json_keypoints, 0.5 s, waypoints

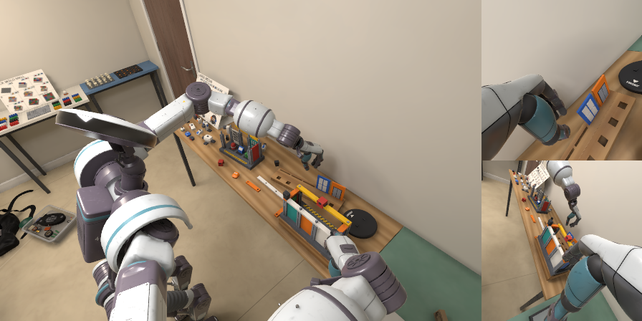R 431 -568 344, 0 0 -100, 71 70 0, 119, tips 21 -14 152, 30 130 154, 6 130 154. L 841 -154 170, 2 0 -100, -96 28 -3, 21, tips 21 -37 154, 30 -79 154, 6 -79 155. Camera 104 -689 1065, 39 62 -68, 78 -61 -11
{"right": {"points": [430.6, -567.4, 464.0, 381.4, -616.8, 344.2, 480.0, -518.8, 343.9], "thumb": [21.4, -13.7, 151.9], "index": [29.9, 129.7, 153.6], "middle": [5.8, 130.3, 154.5]}, "left": {"points": [838.2, -153.6, 289.6, 821.3, -148.2, 169.1, 861.1, -159.9, 170.2], "thumb": [21.5, -37.0, 153.6], "index": [29.7, -78.7, 154.5], "middle": [6.3, -79.1, 154.6]}}

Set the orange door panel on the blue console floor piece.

{"right": {"points": [429.9, -568.0, 463.8, 380.9, -617.1, 343.7, 479.5, -519.2, 343.8], "thumb": [21.2, -13.5, 151.9], "index": [30.0, 129.5, 153.6], "middle": [5.7, 130.2, 154.5]}, "left": {"points": [870.4, -294.6, 282.8, 854.6, -296.0, 162.1, 895.3, -288.6, 163.8], "thumb": [21.4, -37.1, 153.6], "index": [29.7, -78.8, 154.5], "middle": [6.3, -79.5, 154.6]}}
